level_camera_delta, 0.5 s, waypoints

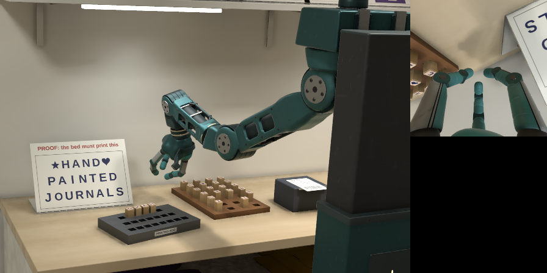R -101 560 1992, -39 80 46, -78 -55 30, 24, tips 0 -21 152, 17 10 152, -18 10 152. Base. Camera 649, 1 22 98, 100 -5 0

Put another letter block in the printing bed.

R614505498480420436501t500500500i500501500m500500500 B500500500
